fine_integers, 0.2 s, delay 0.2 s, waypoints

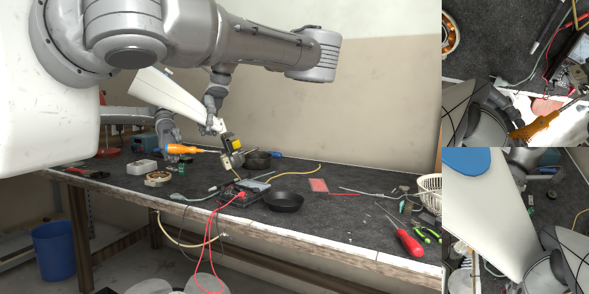R 579 -18 220, -41 -23 -88, 53 73 -44, 3, tips 18 43 130, 25 66 133, 6 59 131, -11 66 129. L 543 64 164, -57 -82 -6, 0 -8 100, 17, tips 16 -32 133, 25 -63 135, 6 -67 134, -11 -66 131. Camera -220 -582 389, 82 53 -22, 54 -84 -1
57889,-1807,22014,-9164,-26166,5206,349,1761,4270,13023,2510,6566,13265,598,5912,13065,-1078,6636,12899,54324,6378,16405,15913,-4620,-5021,1662,1567,-3249,13316,2521,-6320,13499,647,-6742,13412,-1068,-6611,13061

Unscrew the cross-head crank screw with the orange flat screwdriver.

57898,-1804,22376,-9298,-26358,5253,0,933,6627,11979,2349,5613,13063,654,5639,12924,-1065,5856,12634,54344,6434,16703,15871,-4660,-5088,234,953,-6881,11651,2275,-5034,12981,645,-5259,12702,-1071,-5999,12895
